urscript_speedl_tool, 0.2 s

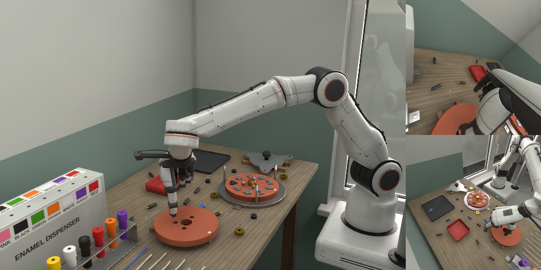R -106 573 1050, -1 100 0, -19 -1 98, 69, tips 22 5 176, 22 128 178, 8 62 106, -14 57 94, -30 56 85. Base. Camera 648, 0 33 95, 100 1 0

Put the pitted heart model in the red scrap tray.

speedl(in_tool([-0.091, 0.066, -0.010, -0.02, -0.02, 0.43]), a=5)
rq_move(157)
set_thumb([0.000, 0.042, 0.000])
set_index([0.000, -0.042, 0.001])
set_middle([0.000, 0.000, 0.000])
set_ring([0.000, 0.000, 0.000])
set_little([0.000, 0.000, 0.000])
set_base([0.000, 0.000, 0.00])
